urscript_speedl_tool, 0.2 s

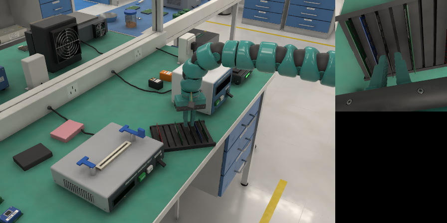R 88 737 1049, 0 100 1, -98 0 -20, 15. Camera 797, 0 55 84, 100 -1 0

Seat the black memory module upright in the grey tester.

speedl(in_tool([0.000, -0.027, 0.010, 0.02, 0.00, 0.02]), a=5)
rq_move(221)
